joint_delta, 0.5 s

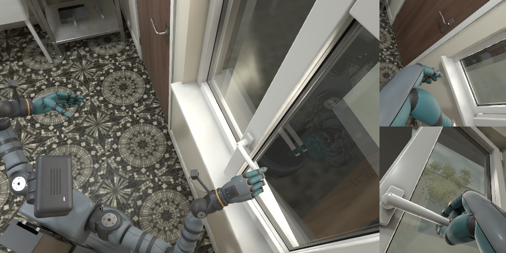R joints 73 93 -18 93 26 -44 51, 375 -596 1312, 80 -57 -17, 2 -27 96, 0, tips 16 41 122, 16 61 126, 6 44 73, -10 40 66, -21 39 59. L joints 109 55 -35 112 101 -90 132, 354 100 1224, 23 -95 -22, -86 -31 41, 96, tips 15 12 123, 21 -106 124, 4 -106 125, -13 -107 122, -28 -104 102. Torso joints 575. Camera -11 -456 2147, 46 13 -88, 41 -91 8

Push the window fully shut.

R565339521429382446388500t505507497i500500500m500500501r500500500l500500500 L501501501501502499501500
